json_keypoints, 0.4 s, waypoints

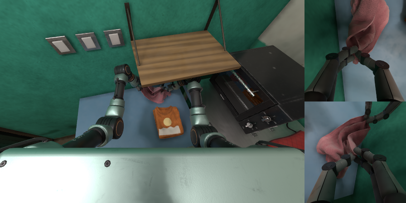R 601 -79 143, 30 65 -70, 66 39 65, 0, tips 0 -7 146, 12 4 147, -12 3 147. L 617 82 116, 22 -36 -90, -97 -9 -20, 0, tips 0 9 146, 12 -2 147, -12 -8 147. Base. Head 0 60. Camera 121 -1 755, 50 0 -87, 0 -100 0
{"right": {"points": [564.9, -157.0, 226.3, 594.7, -82.9, 136.2, 607.8, -75.1, 149.1], "thumb": [0.0, -7.3, 145.8], "index": [11.5, 3.8, 146.7], "middle": [-11.5, 2.5, 147.1]}, "left": {"points": [590.7, 125.9, 224.4, 607.7, 81.4, 113.8, 627.2, 83.3, 117.9], "thumb": [0.0, 8.6, 146.0], "index": [11.5, -1.9, 147.1], "middle": [-11.5, -7.8, 146.9]}, "base": [0.0, 0.0, 0.000], "head": [-0.001, 1.048]}

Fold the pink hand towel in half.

{"right": {"points": [552.6, -151.8, 238.4, 583.4, -71.9, 153.7, 599.0, -67.8, 165.6], "thumb": [0.0, 17.5, 130.5], "index": [11.5, -15.7, 135.9], "middle": [-11.5, -18.4, 135.8]}, "left": {"points": [570.5, 148.6, 253.2, 592.4, 102.2, 144.3, 611.7, 103.1, 149.6], "thumb": [0.0, -5.1, 139.4], "index": [11.5, 8.7, 141.6], "middle": [-11.5, 2.6, 142.4]}, "base": [-0.2, -0.1, 0.000], "head": [-0.003, 1.049]}
